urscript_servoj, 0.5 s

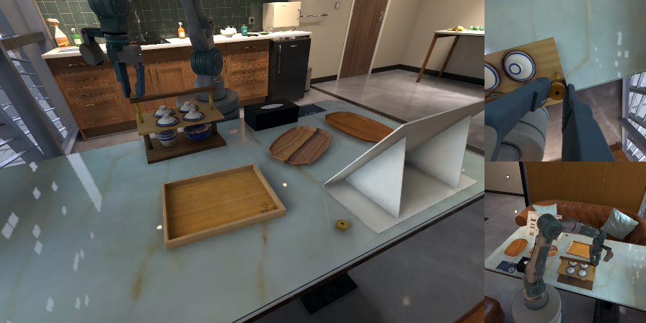R joints 67 12 108 -7 59 168, 191 -452 969, -8 -6 -99, -78 -62 10, 26. Torso joints 56. Base. Camera 988 -703 1187, -60 57 -56, 71 71 -3
servoj([1.1765, 0.2180, 1.8770, -0.1185, 1.0221, 2.9267])
rq_move(181)
set_torso([0.056])
set_base([0.000, 0.000, 0.0000])

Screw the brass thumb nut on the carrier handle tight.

servoj([1.1818, 0.2094, 1.8835, -0.1076, 0.9900, 2.6063])
rq_move(149)
set_base([0.000, 0.000, -0.0003])
